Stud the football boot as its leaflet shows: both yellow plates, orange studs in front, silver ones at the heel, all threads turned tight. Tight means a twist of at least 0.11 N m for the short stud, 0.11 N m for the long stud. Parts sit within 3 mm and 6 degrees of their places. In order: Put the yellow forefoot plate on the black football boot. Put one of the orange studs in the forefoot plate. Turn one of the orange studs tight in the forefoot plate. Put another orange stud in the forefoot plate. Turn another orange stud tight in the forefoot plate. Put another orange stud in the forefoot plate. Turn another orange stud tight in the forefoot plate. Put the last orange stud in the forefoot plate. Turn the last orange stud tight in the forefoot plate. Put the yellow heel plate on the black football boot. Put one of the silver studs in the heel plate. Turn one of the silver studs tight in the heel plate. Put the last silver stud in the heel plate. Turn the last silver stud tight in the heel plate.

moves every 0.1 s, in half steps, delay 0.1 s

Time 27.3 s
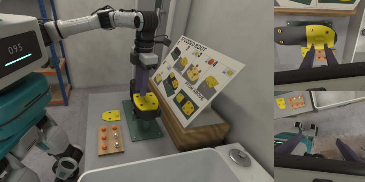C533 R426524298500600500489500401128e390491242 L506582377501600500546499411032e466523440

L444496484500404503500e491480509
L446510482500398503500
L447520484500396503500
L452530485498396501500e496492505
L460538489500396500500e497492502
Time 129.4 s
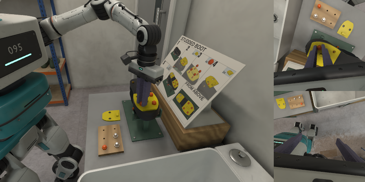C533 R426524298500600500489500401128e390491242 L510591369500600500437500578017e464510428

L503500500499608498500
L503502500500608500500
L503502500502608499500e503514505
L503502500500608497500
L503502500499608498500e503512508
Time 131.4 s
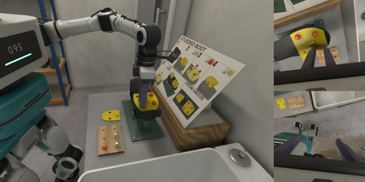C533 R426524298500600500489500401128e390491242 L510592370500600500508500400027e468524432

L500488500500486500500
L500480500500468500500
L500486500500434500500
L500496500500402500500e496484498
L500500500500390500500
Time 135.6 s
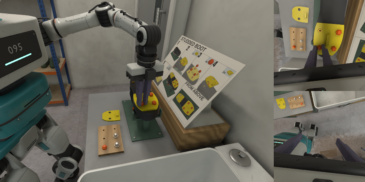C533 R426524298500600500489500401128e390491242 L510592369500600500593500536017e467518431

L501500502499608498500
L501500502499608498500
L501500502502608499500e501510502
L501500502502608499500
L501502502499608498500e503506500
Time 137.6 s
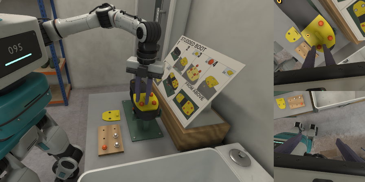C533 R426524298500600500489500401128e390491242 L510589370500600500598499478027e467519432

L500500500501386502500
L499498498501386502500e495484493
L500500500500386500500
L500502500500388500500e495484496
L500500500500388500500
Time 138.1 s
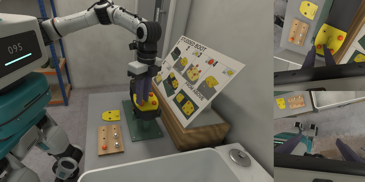C533 R426524298500600500489500401128e390491242 L510589369500600500564500577027e466515430

L500498500498386501500e494482495
L500500500498386501500
L500500500500386500500
L500500500500386500500e493480490
L500500500500386500500
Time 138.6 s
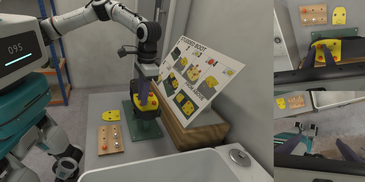C533 R426524298500600500489500401128e390491242 L510589370500600500461500592027e465511429

L500500500500392500500
L500510500498422501500e497490492
L500518500498456501473
L500514500500480500500
hold
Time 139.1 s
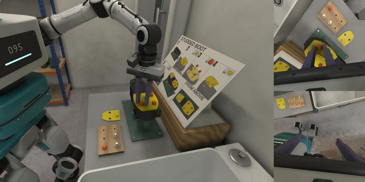C533 R426524298500600500489500401128e390491242 L510591370500600500409500542027e463507426

hold
hold
hold
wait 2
L500500500500548500500
L500500500500596500500e505516511
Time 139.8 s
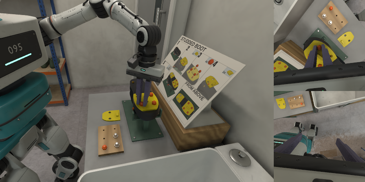C533 R426524298500600500489500401128e390491242 L510592370500600500411500546017e463507426

L500500500500612500500
L500500500500612500500e505518511
L500500500499612498500
L500500500500612500500e504516509
L500500500500612500500
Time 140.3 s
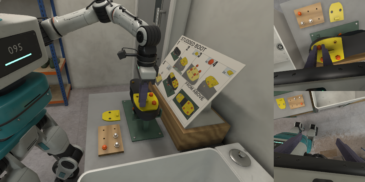C533 R426524298500600500489500401128e390491242 L510592369500600500498500600017e465513429

L500500500500612500500e503514508
L500500500500612500500
L501500502500612500500e503514505
L501500502500612500500
L501500502500612500500e502512506
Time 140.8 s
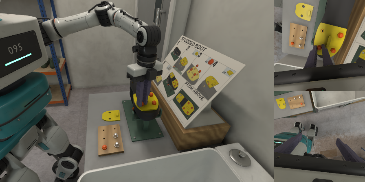C533 R426524298500600500489500401128e390491242 L510592369500600500587500549017e467517431

L501500502499612498500
L501500502499612498500e503512505
L501500502500612497500
L501500502500612497500e502510503
L501500502500612500500
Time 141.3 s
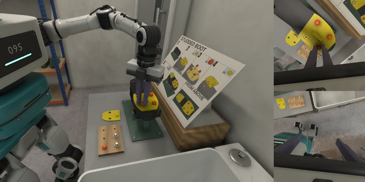C533 R426524298500600500489500401128e390491242 L510592369500600499584500446017e468521432

L501500502500612500500e501508502
L501500502499612498500
L503500500500604497500
L503500500502564499500
L501500502500524500500
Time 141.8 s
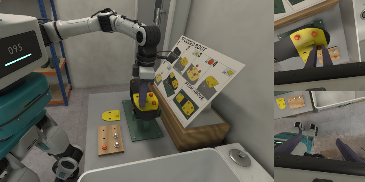C533 R426524298500600500489500401128e390491242 L510592369500600500501500400017e468524432

hold
hold
L501500502500500500510
L501500502500500500507
hold
hold
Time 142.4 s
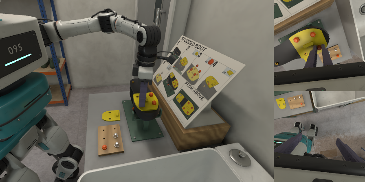C533 R426524298500600500489500401128e390491242 L510592370500600499496499400026e468525432

L499496498
L498472497e497480495
L493450493500496500508e494470495
L472454478500476500500e494470492
L452472463500450500500e495474489
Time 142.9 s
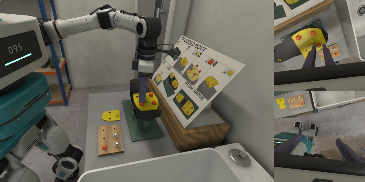C533 R426524298500600500489500401128e390491242 L508585368500600499500499400024e468521432

L439496455500422500500e495478486
L433514452500404500500e497484482
L435530451501396502500e498488477
L438538451500394503500e499490471
L441548456498392501500e501494470
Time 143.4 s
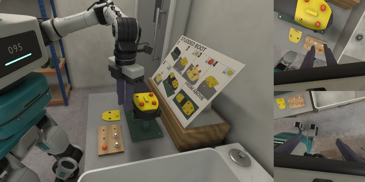C533 R426524298500600500489500401128e390491242 L491587356500600500574500432032e466515427

L443556457498390501500e501498467
L448564461498390501500e502502464
L456570465498390501500e502506462
L466576473498394501500e504512460
L474582481500404503500e504520465
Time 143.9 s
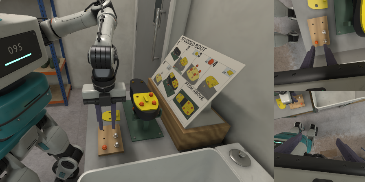C533 R426524298500600500489500401128e390491242 L477605345501600500595500530032e467515417

L485576489498432501500
L495562496500464500500
L497538500500484500500
L502514499
hold
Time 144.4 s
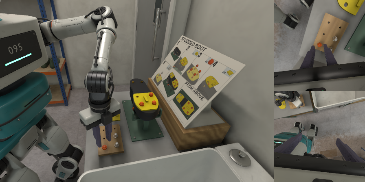C533 R426524298500600500489500401128e390491242 L474621343500600500573500569032e468521411

hold
L500514503
L500530503500502500500
L500530500
L500524500
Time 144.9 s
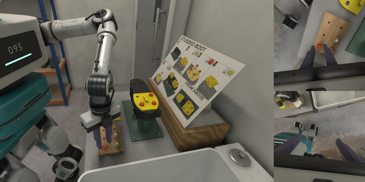C533 R426524298500600500489500401128e390491242 L474625343500600500573500568032e468523410

L500518500
L500514500
hold
hold
hold
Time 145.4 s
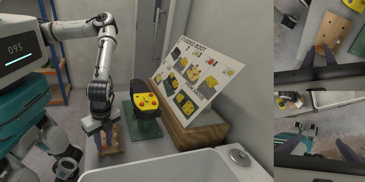C533 R426524298500600500489500401128e390491242 L474629343500600500573500568032e469526409

L500500500500500500468
hold
hold
hold
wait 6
L500480500e497482502
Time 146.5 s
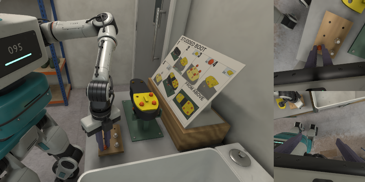C533 R426524298500600500489500401128e390491242 L474629343500600500573500568017e469526409

L501458502e494468509
L505432507500494500500e492460520
L509412513500482500500e489452530
L517404524500452500500e484442536
L524406534501420502500e480440537
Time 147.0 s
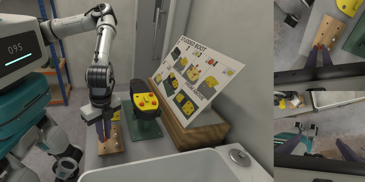C533 R426524298500600500489500401128e390491242 L476614345501600499569500573017e467517414

L533412546500400503500e476444542
L541420554500392503500e474448546
L548430564501390502500e473454544
L553440570501390502500e473460541
L555450574500388500500e475468540
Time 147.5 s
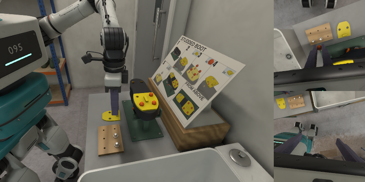C533 R426524298500600500489500401128e390491242 L485591358500600499482501598017e460502426

L557460577500390500500e481480538
L561472579500392500500e491500543
L557482577501398502500e503518545
L543500560501428502500e505520531
L530512538502460499500e503514515
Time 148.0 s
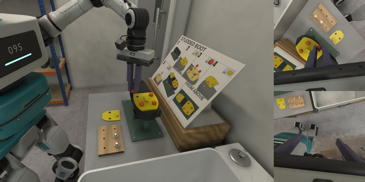C533 R426524298500600500489500401128e390491242 L501581379499600499406500534017e457499438

L516512518502482499500
hold
L500500500502500499500
hold
hold
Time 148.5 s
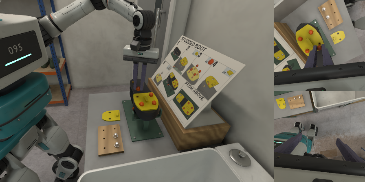C533 R426524298500600500489500401128e390491242 L506583385500600500401500515017e457501440

L500512497500490500500
L499524496500482500500
L498528497500482500500
L499526498500488500500
L500520500498494501500
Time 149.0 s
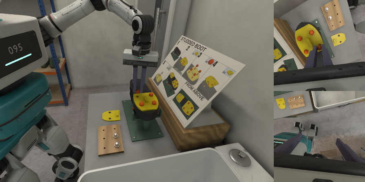C533 R426524298500600500489500401128e390491242 L505587384500600500400500505017e458502440

L500516500
L500512500
L500510500
hold
hold
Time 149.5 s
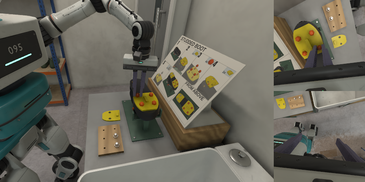C533 R426524298500600500489500401128e390491242 L505591384500600499400500502017e459504440

hold
L500506500502548499500e502506503
L500506500500596497500
L500506500500612500500e508522514
L500506500500616500500
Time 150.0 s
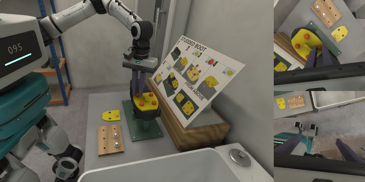C533 R426524298500600500489500401128e390491242 L505591384501600500412501547017e459505441

L500506500500616500500e507522510
L502506499500614500500
L502506499500614500500e507522507
L502506499500616500500
L502506499500616500500e506518505
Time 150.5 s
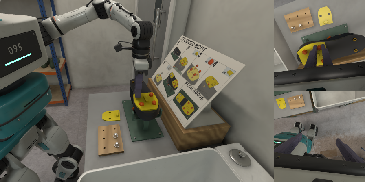C533 R426524298500600500489500401128e390491242 L505591384500600500501500600017e461511444

L502506499500614500500
L502506499500614500500
L502506499500616500500e503516505
L500506497499616498500
L500506497499614498500
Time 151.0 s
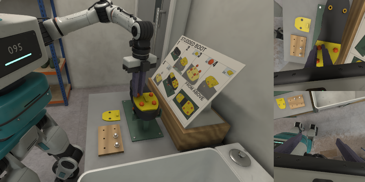C533 R426524298500600500489500401128e390491242 L505591384500600500589500545017e462516445

L500506497500616500500e504514502
L500506497500616500500
L500506497500614500500
L500506497500614500500e503510500
L500506497500616500500
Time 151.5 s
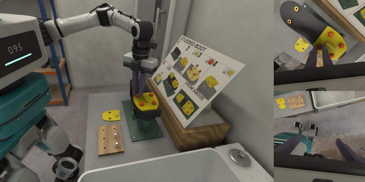C533 R426524298500600500489500401128e390491242 L505591384500600500581500441017e464520446

L499506498500616500500
L499506498498616501500e502514503
L499506498498616501500
L499506498500614500500
L499506498500606500510e503510500
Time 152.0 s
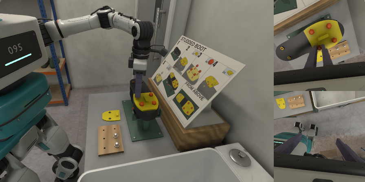C533 R426524298500600500489500401128e390491242 L505591384500600500485500401017e464523447

L499506498500568500500
hold
hold
L501496502500498500500
L501486502500486500500
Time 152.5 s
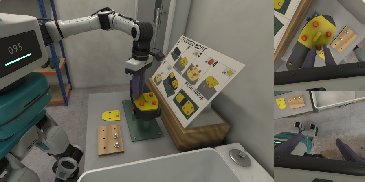C533 R426524298500600500489500401128e390491242 L505592384500600500447500415027e464524447

L500478500500470500500
L499484498498438501500
L500496500498408501500e497488500
L501500502500394500500
L500500500500392500500e498486497
